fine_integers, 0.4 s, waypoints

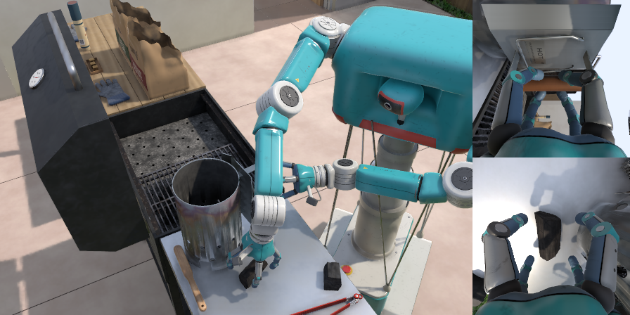R 639 -208 42, 10 -16 -98, -82 -57 1, 93, tips 0 -53 123, 54 0 123, 0 54 123, -53 0 123. L 453 -259 158, 56 -83 0, 59 39 71, 33, tips 0 24 122, 25 0 123, 0 -22 122, -22 0 122. Camera 1213 116 1016, -63 -39 -67, -49 87 -5
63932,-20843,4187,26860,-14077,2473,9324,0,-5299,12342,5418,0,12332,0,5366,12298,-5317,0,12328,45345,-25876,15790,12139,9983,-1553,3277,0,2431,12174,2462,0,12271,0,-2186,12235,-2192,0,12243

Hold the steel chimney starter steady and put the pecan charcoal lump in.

63920,-20732,2002,26864,-14073,2488,8377,0,-4939,12342,4701,0,12330,0,4605,12296,-4565,0,12326,45335,-25846,15748,12142,9997,-1564,1777,0,1065,11593,-38,-400,11070,0,-55,11156,9,-400,11143
